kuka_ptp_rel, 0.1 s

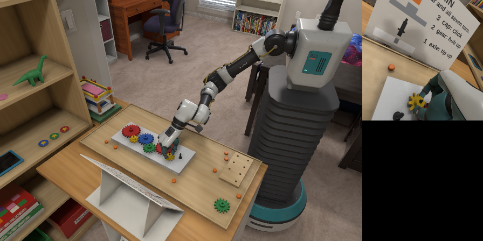R joints 7 47 92 23 -66 41, 469 -547 56, 1 0 -100, 81 -58 1, 7, tips 15 31 124, 16 63 125, 7 44 63, -10 42 56, -22 42 51. Torso joints 330. Base. Camera 1167 -302 886, -73 -20 -65, -27 96 1

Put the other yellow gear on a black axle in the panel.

PTP_REL {A1 0.02, A2 0.05, A3 0.02, A4 0.06, A5 -0.04, A6 0.00}
GRIP(0.0)
SET_thumb({thumb_x 0.1, thumb_y -1.9, thumb_z 0.9})
SET_index({index_x -0.8, index_y 2.0, index_z 0.8})
